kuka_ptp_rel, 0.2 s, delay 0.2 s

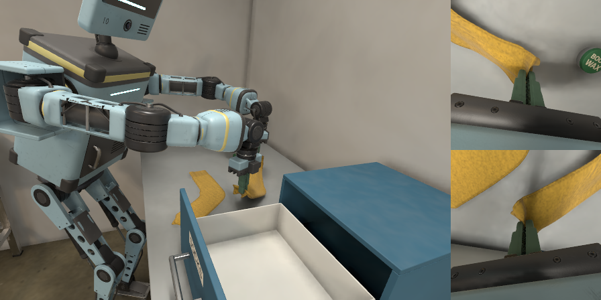R joints 109 10 -96 62 -91 82 -94, 597 -59 89, 0 -1 -100, 56 83 -1, 3. L joints 112 32 -99 68 -87 80 -121, 615 247 95, -1 0 -100, -39 92 0, 4. Torso joints 435. Base. Camera 653 -749 500, -16 92 -37, 98 20 5

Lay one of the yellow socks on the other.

R: PTP_REL {A1 0.86, A2 4.44, A3 0.10, A4 7.72, A5 0.04, A6 0.71, A7 -0.11}
R: GRIP(0.0)
L: PTP_REL {A1 1.25, A2 2.38, A3 -0.04, A4 9.66, A5 -0.22, A6 0.39, A7 10.31}
L: GRIP(1.8)
